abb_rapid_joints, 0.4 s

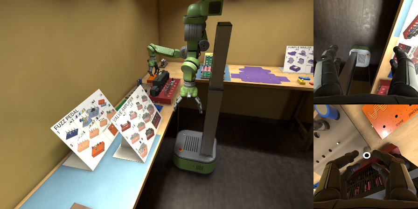R joints -13 -18 74 48 130 134 -93, 478 -106 132, -2 0 -100, -56 -83 2, 31, tips 19 -24 146, 18 23 147, -18 23 147, -18 -23 147. L joints 96 -28 88 55 117 152 -152, 45 574 204, 0 0 -100, 99 12 0, 126, tips 18 74 147, 18 -74 147, -18 -74 147, -18 74 147. Torso joints 839. Base. Camera -44 1382 722, 28 -81 -51, -95 -30 -4
T_ROB_R: MoveAbsJ [-12.7,-17.9,74.2,48.4,130.2,134.5,-93.0], vmax, fine, tool0;
T_ROB_R: g_MoveTo 30.8;
T_ROB_R: Set_thumb [18.5,-23.6,146.5];
T_ROB_R: Set_index [18.4,23.2,146.8];
T_ROB_R: Set_middle [-18.4,23.2,146.8];
T_ROB_R: Set_ring [-18.4,-23.0,146.9];
T_ROB_L: MoveAbsJ [95.7,-28.2,87.6,54.9,116.9,151.8,-152.3], vmax, fine, tool0;
T_ROB_L: g_MoveTo 126.1;
T_ROB_L: Set_thumb [18.4,74.0,146.6];
T_ROB_L: Set_index [18.4,-74.1,146.5];
T_ROB_L: Set_middle [-18.4,-74.1,146.5];
T_ROB_L: Set_ring [-18.4,74.1,146.5];
Set_torso [839.1];
Set_base [0.0,0.0,0.0];

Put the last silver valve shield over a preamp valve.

T_ROB_R: MoveAbsJ [-11.6,-17.3,68.6,50.7,134.7,127.7,-90.6], vmax, fine, tool0;
T_ROB_R: g_MoveTo 31.2;
T_ROB_R: Set_thumb [18.5,-23.8,146.5];
T_ROB_R: Set_index [18.4,23.5,146.9];
T_ROB_R: Set_middle [-18.4,23.5,147.0];
T_ROB_R: Set_ring [-18.4,-23.8,147.1];
T_ROB_L: MoveAbsJ [95.6,-28.1,87.5,54.9,116.9,151.8,-152.2], vmax, fine, tool0;
